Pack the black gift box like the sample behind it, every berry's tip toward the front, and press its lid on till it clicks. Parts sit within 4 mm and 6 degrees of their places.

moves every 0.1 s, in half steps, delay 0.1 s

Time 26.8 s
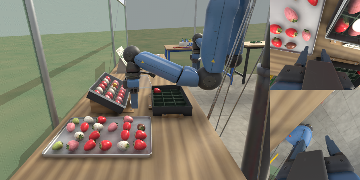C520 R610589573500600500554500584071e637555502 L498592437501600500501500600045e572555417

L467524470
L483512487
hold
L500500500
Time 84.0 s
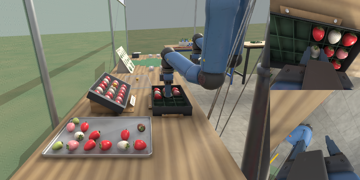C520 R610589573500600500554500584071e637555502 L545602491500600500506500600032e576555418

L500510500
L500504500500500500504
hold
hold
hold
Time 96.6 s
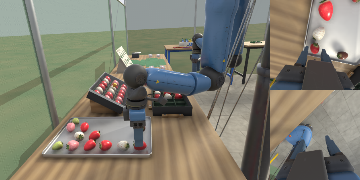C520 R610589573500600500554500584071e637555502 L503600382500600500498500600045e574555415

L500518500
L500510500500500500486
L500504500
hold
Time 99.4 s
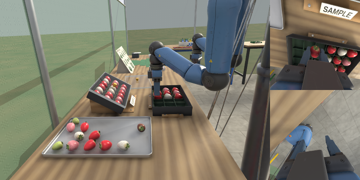C520 R610589573501600500554500584071e637555502 L529591474499600499505501600032e578555414

L507510521
hold
hold
hold
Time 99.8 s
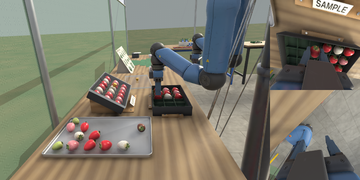C520 R610589573500600500554500584071e637555502 L530593478500600500505500600032e576555416

hold
hold
hold
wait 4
L500516500
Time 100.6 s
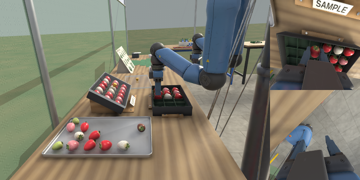C520 R610589573500600500554500584071e637555502 L530593478500600500505500600032e576555416

L500532500
L500538500
L500538500
L500530500
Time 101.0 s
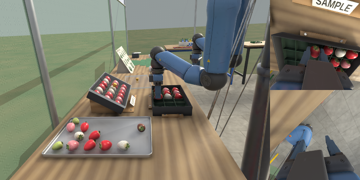C520 R610589573500600500554500584071e637555502 L530599478500600500505500600032e577555415

L500518500
L500508500
L500502500500500500504
hold
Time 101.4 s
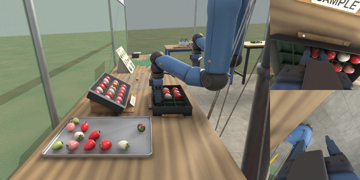C520 R610589573500600500554500584071e637555502 L530603478500600500505500600032e577555415

L500500500
hold
L500498500
L500486500
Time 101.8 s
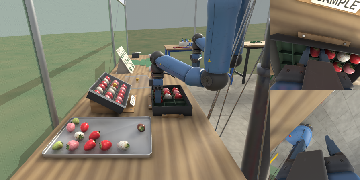C520 R610589573500600500554500584071e637555502 L530604478500600500505500600036e577555415

L500472500
L499458496
L498450490500494500500
L488464472500478500500
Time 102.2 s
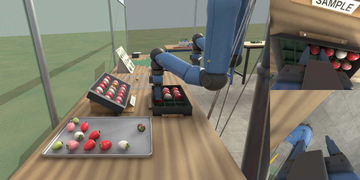C520 R610589573500600500554500584071e637555502 L530598478500600500505500600036e577555415

L477482450500460500509
L467494421500440500500
L458498400500424500500
L454500389500416500500
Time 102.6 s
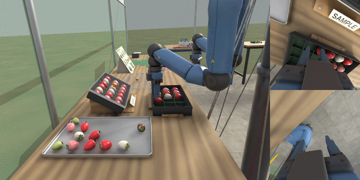C520 R610590573500600500554500584071e637555502 L525593467500600500475500597036e580555413

L452500388498414500500
L452500388498414500500
L452502388498414500500
L452502388498414500500
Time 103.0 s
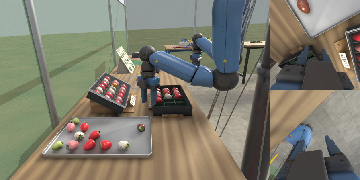C520 R610589573500600500554500584071e637555502 L515592442500600501421500562045e586555412

L451500386498414500500
L451500386498414500500
L451500386498412500500
L449500386498412500500
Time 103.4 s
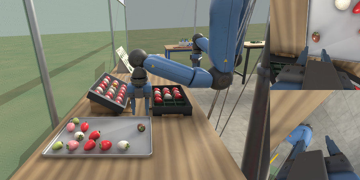C520 R610589573500600500554500584071e637555502 L504593417500600501400500500045e581555416

L450502388498414500500
L453510395496420501500
L460518406496430499500
L471520432498450500500
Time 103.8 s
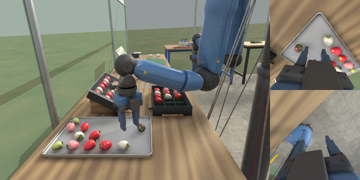C520 R610589573500600500554500584071e637555502 L493594393500600501421501439045e568555414

L481516459498470500500
L490510482498486500500
hold
hold
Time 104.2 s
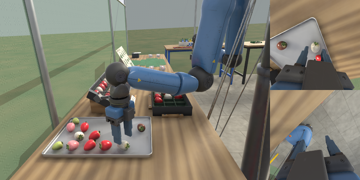C520 R610589573500600500554500584071e637555502 L489597383500600500440500420045e562554411

hold
hold
hold
hold
L500512500
